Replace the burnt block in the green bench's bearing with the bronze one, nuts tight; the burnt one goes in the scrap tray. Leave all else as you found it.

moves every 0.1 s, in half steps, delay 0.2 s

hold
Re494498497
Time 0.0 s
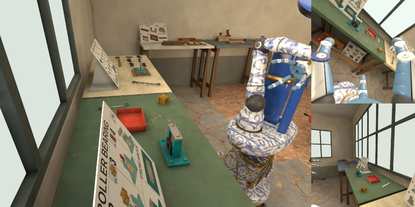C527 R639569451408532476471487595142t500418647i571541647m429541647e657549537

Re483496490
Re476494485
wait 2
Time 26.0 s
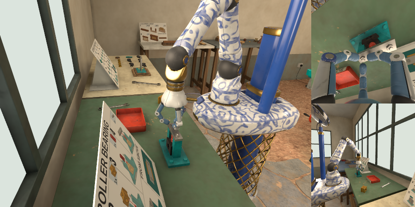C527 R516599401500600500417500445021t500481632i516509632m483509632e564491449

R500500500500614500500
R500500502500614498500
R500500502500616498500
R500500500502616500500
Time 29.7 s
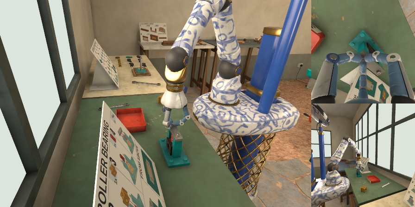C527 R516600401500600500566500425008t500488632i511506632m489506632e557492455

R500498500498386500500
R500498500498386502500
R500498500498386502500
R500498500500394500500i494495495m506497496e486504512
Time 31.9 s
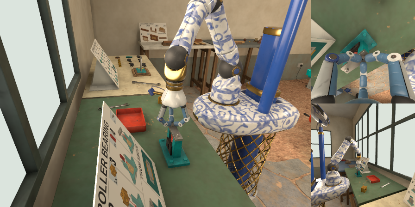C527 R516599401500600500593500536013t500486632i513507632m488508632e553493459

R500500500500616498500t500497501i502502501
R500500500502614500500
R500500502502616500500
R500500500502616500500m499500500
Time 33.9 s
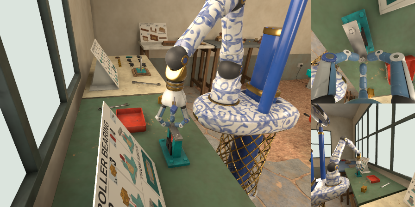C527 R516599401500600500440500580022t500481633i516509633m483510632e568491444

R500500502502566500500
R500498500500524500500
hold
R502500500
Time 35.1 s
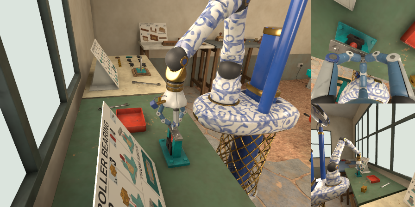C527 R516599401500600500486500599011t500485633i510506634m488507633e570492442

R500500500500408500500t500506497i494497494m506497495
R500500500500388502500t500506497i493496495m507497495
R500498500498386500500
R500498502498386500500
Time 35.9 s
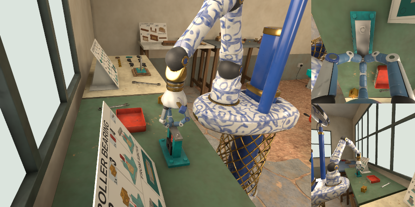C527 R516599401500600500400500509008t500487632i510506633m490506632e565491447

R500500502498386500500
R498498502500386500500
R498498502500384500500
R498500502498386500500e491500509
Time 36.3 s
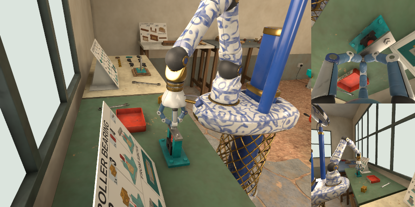C527 R516599401500600500429500430008t500488632i510506633m490506632e562491450

R498500502498386500500m505498497
R498498502500386500500
R498498502500386500500
R498500502498384500500
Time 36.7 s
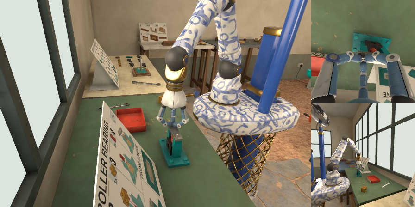C527 R516599401500600500507500400008t500488632i510506633m490507632e559491452

R498500500498386500500
R498500500498386502500
R500500500498384502500
R500500500500384500500
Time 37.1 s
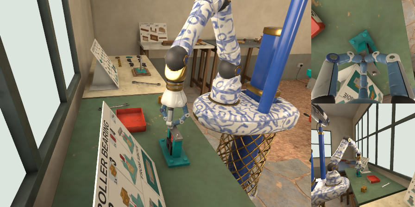C527 R516599401500600500580500441008t500488632i510507633m490507632e556492456

R498500500500386500500i492495494
R498500500498386500500
R500498502498394500500
R500498500498434500500
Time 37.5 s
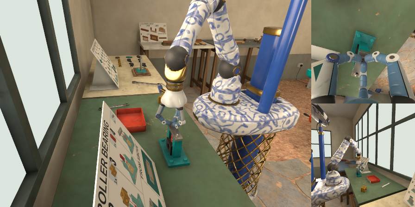C527 R516599401500600500597500523008t500488632i510507633m490507632e552493459

R500500500500476500500
R500500500500496500500
hold
hold
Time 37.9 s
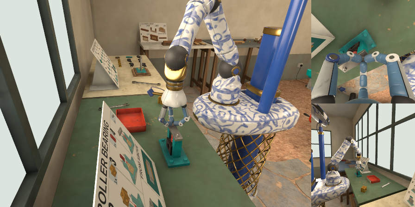C527 R516599401500600500580500560008t500488632i509506633m490507632e550494461

R500500500500502500500t500502498i494497496m505498497
R500500500500504500500t500501499i498499499m502499499
R500500500500504500500t500499500i501500500m499500500
R500498500500512500500i501501500m499501500
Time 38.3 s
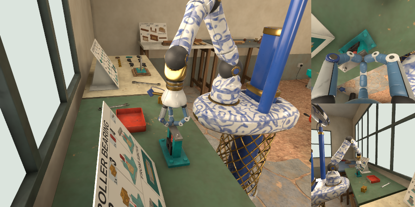C527 R516599401500600500581500558008t500488631i510506633m490507632e550494461

R500498500500550500500t500498500i502501500m498501500
R500500500502592500500t500497500i502502500m497501500
R500500500502610498500t500495500i505503500m496502500
R500500500500614500500t500496501
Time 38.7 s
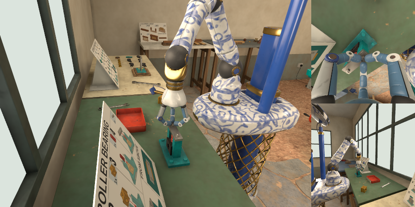C527 R516599401500600500597500526012t500486631i511507633m488508632e552493459

R500500500502616500500t500497501m497501500
R500500500502616498500i502501500
R498500500502614500500i501500500
R500500500502616500500
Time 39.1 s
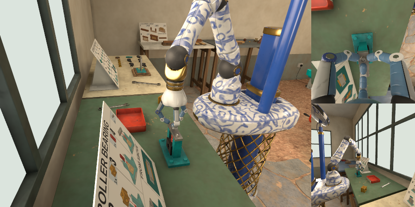C527 R516599401500600500575500434021t500482632i516510633m484509632e556492456

R502500500500614500500
R500500500500614500500
R500500500502616498500
R500500500502616498500
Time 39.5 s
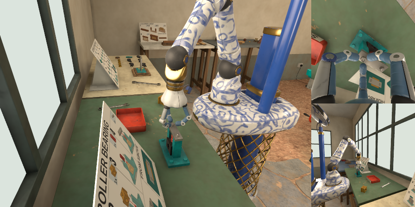C527 R516599401500600500498500400021t500481632i516509633m483509632e560491453

R500500500500614500500
R500498502500612500500
R500498500500616500500
R500500500502616500500
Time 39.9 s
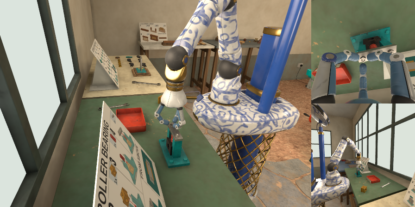C527 R516599401500600500431500428021t500481632i516509633m483509632e563491450

R500500500502614500500
R500500500500616500500
R500500500500614500500
R500500500500616500500
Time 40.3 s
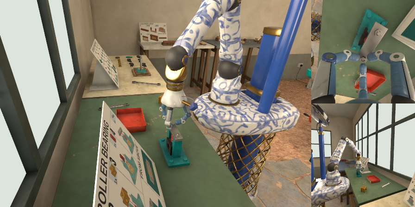C527 R516599401500600500400500507021t500481632i516509633m483509632e565491447

R500500500500616500500
R500500502500614500500
R500500500500614500500
R500500500500608500500
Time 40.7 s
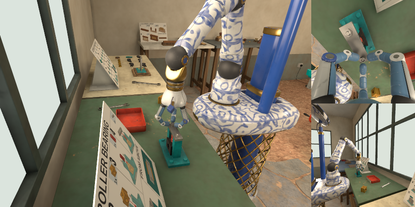C527 R516599401500600500441500580021t500481632i516509633m483509632e568491444

R500500500500566500500
R500500500500522500500
hold
hold
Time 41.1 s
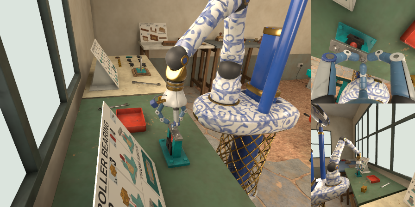C527 R516599401500600500489500599021t500481632i516509633m483509632e570491442

Rt500503500i497498500m502499500
R500502502500496500500t500505500i496497500m504498500
Rt500505500i496497500
R500500500500496500500t500504500i495497500m504498500
R500500500500496500500t500499500i495498500m504498500
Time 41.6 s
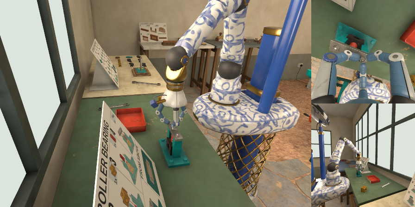C527 R516599401500600500487500599015t500485633i513507633m486508632e570491442

R500500500500488500500i495498500m504498501
R500500500500450500500t500502499i498499498m501499499
R500500500500408500500t500505498i496498496m503498497
R500500500500388500500t500506497i493496494m506497495
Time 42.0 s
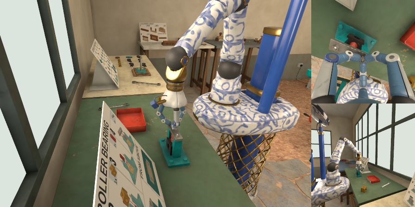C527 R516599401500600500477500597010t500485633i510506634m488507633e569491443

R500498500500384500500m507497495
R500498500500386500500t500505497
R500498500498384500500e491500509
R500498500498384500500
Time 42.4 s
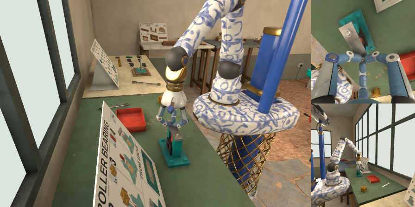C527 R516599401500600500413500549008t500487632i510506633m489506632e566491446

R500498500500386500500
R498498502500386500500
R498498502498386500500
R500498500498384500500
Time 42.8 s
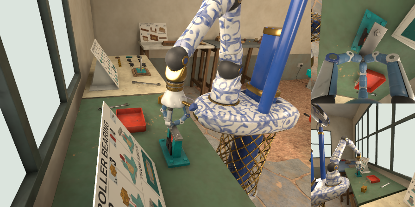C527 R516599401500600500406500465008t500487632i510506633m489506632e564491448

R500498500500384500500m505498497
R498500500500384500500
R498500500498384500500
R498498500498386500500
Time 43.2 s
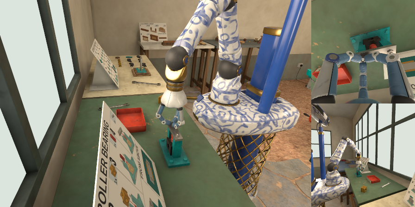C527 R516599401500600500467500406008t500487632i510506633m490506632e561491451

R498498500498386500500
R498500500498384500500
R498500500500384502500
R498500500500384502500
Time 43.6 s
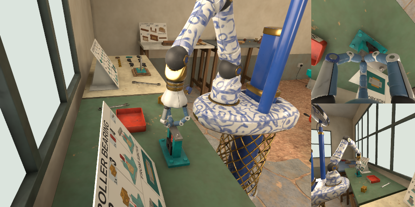C527 R516599401500600500550500413008t500488632i510506633m490507631e557492455

R498500500498386500500
R498500500498386500500t500504497i492496494m504497498
R500500498498386500500e486504512
R500500498500384500500
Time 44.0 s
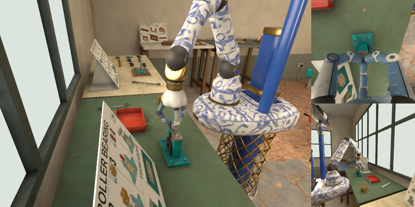C527 R516599401500600500600500493008t500488631i510506633m490507632e554493458

R500498498500392500500
R500496500498434500500
R500494500498476500500
R500490498500496500500i492496495
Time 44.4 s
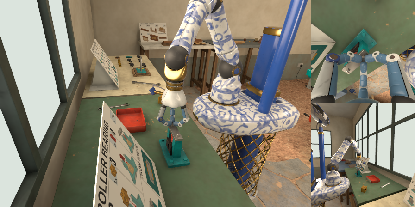C527 R516598401500600500581499559008t500489631i510507633m490507632e550494461

R500488498m505497496
R500486500
R500484502
R500488500
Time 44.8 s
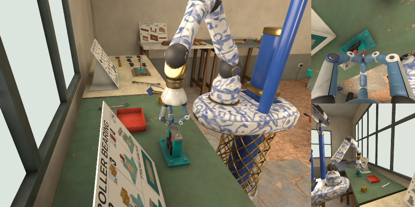C527 R516596401500600500578500562007t500489631i509506632m489507633e551493461

Ri493497495m506497496
hold
hold
R501500504500510500500
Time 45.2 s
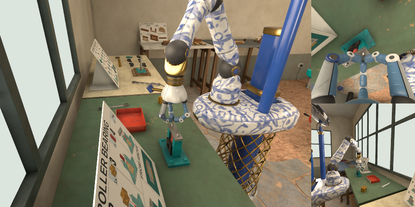C527 R516594401500600500578500562007t500489631i509506632m489507633e552493462

R501500510500522500500
R504498518500540500500
R507498525500558500500
R508498531502576500500
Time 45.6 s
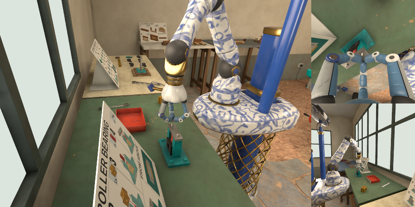C527 R516594403500600500588500548007t500489631i509506632m489507633e554491462

R509500535502588500500
R509500537502594498500
R507500537502594498500
R507504537502594500500
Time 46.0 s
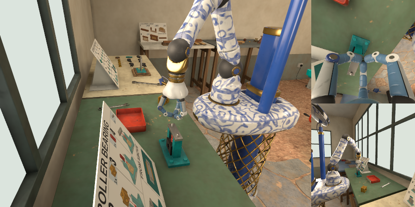C527 R519594411500600500598500479007t500489631i509506632m489507633e561488463

R509508535502594500500
R508516531502594500500
R506522527502594498500
R506526525500594498500
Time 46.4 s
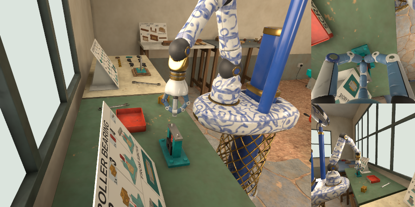C527 R520596418500600500567500425007t500489631i509506632m489507633e566486464

R506528525500594500500
R505530524502592500500
R505534522502586500500t500503498i492498495m507497495
R505542520500572500500
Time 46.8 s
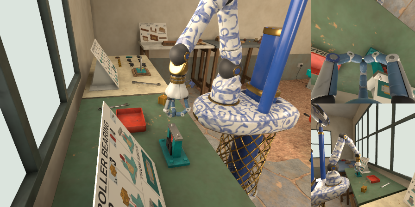C527 R521603423500600500502500400007t500489631i509506632m489507633e566486463

R504552516500554500500
R501560508500534500500
R501566504500516500500
R502558502500506500500
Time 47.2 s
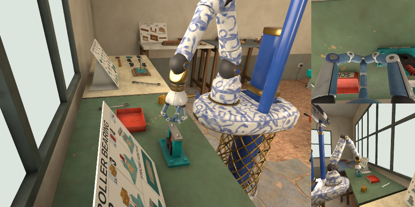C527 R522614426500600500461500408007t500489631i509507632m489507633e561489460

R502546502
R500530502
R500518500
R500510500
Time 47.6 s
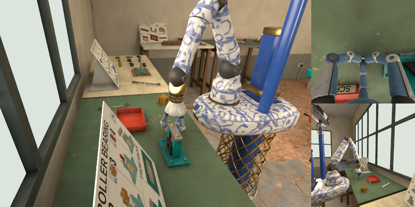C527 R522624426501600500458500409007t500489631i509507632m489507633e554493455

R500504500
hold
Ri494497496m507498495
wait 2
Rt500501499i497498498m504499497
Rt500500501i499500500m500500501
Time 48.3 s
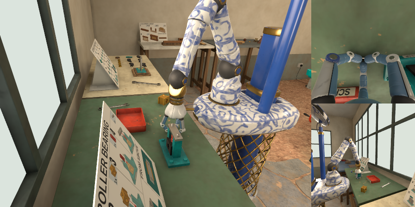C527 R522626426500600500458500409008t500488631i509507632m489507632e553494455

Rt500499500i501500500m499500500
Rt500498500i502501500m498501500
Rt500497500i503502500m497501500
Rt500497500i503502500m497502500
Rt500494501i507503501m495503501
hold
Rt500496501
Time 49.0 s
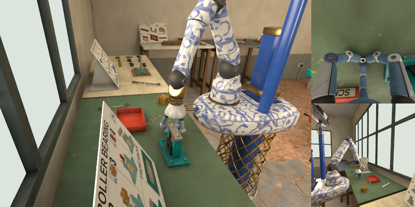C527 R522626426500600500458500409015t500485631i512509632m486509632e553494454

Ri502500500
Rm499500500
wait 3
R500496500
R500490500
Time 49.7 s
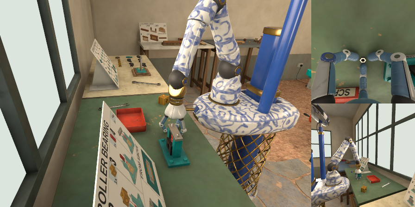C527 R522626426500600500458500409024t500480632i517510633m482510633e553494454

R500478500
R500460500
R500440498500502500500
R499422494500510500500
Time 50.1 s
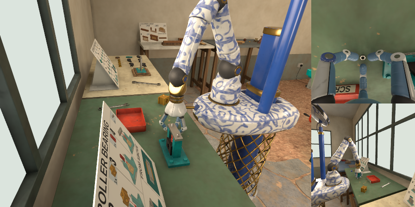C527 R522621426500600500458500409024t500480632i517510633m482510633e557491457

R500416486500524500500
R498420474500542498500
R497432462502562498500
R495444452502580498500
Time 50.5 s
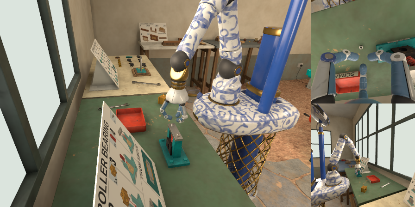C527 R522603423500600500443499418025t500480632i517510633m482510633e568486462

R497456446500592498500
R497468446500594498500
R497476446500594500500
R497486446500594500500
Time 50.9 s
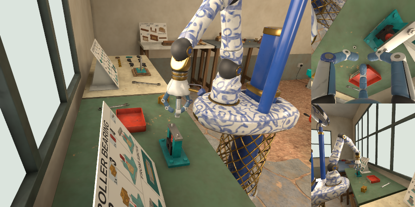C527 R521593412500600500405500470025t500480632i517510633m482510633e570486459

R499492446500594500500
R499496448500594498500
R497498448500596500500
R497498448500596500500
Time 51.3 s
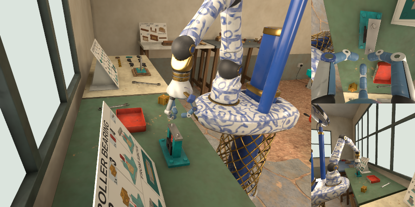C527 R521591399501600500412500547025t500480632i517510633m482510633e568488452

R499500448500590500500
R497502452500584500500
R497506462500570500500
R498510472498552500500
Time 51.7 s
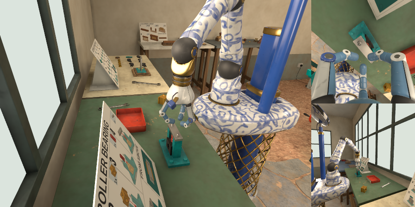C527 R520591390501600501453500588025t500480632i517510633m482510633e567492444

R500510484498532502500
R501510494500514502500
R502506498
hold
